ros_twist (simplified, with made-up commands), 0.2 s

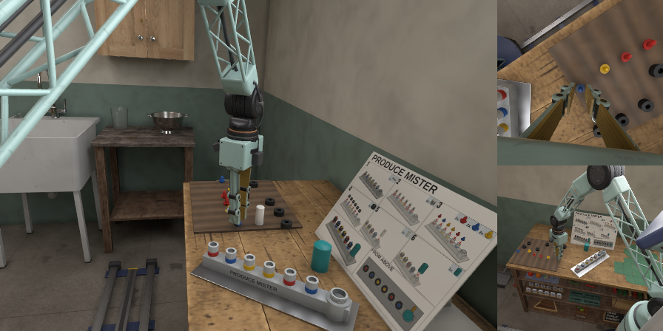R 762 250 911, 0 0 -100, 96 27 0, 28. Base. Camera 114 -346 1374, 71 62 -33, 67 -74 6

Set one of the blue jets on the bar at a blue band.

twist: {linear: {x: 0.001, y: -0.002, z: -0.019}, angular: {x: 0.00, y: 0.00, z: 0.00}}
gripper: {position: 0.028}
cmd_vel: {linear: {x: 0.000, y: 0.000}, angular: {z: 0.00}}
